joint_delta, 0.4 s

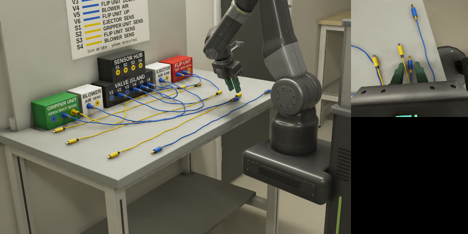R joints -3 26 115 -34 46 121, 418 -128 52, -2 -41 -91, -100 4 0, 26. Torso joints 406. Base. Camera -733 1213 589, 70 -63 -35, -68 -73 -4

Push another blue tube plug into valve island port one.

R503538517468457546496
